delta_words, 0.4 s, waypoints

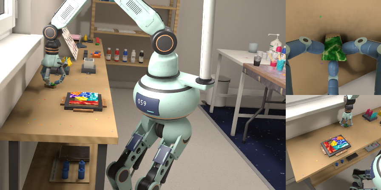R -395 483 1703, 0 100 0, -91 0 -42, 31, tips 0 -24 133, 20 12 133, -20 11 133. Base. Camera 499, 3 28 96, 100 -10 0

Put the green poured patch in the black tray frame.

R up 12 close 15t500503499i496498498m504498498 B500500500
